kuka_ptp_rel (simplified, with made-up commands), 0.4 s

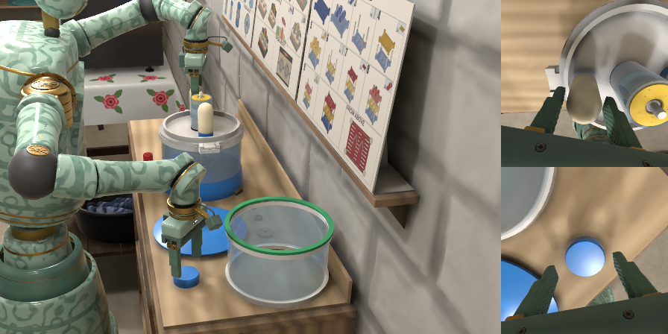R joints 100 96 -102 117 111 -91 -92, 363 -480 59, 1 1 -100, -64 -77 -1, 71. L joints 120 21 -91 98 145 -114 -81, 469 51 248, -1 0 -100, -28 -96 0, 49. Torso joints 243. Base. Camera 222 -1633 848, 21 87 -44, 97 -23 2

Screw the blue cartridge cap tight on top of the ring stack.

R: PTP_REL {A1 -2.88, A2 -1.55, A3 -2.55, A4 -1.00, A5 -4.85, A6 6.13, A7 -0.77}
L: PTP_REL {A1 6.32, A2 -0.48, A3 -7.93, A4 0.06, A5 0.67, A6 8.90, A7 29.48}
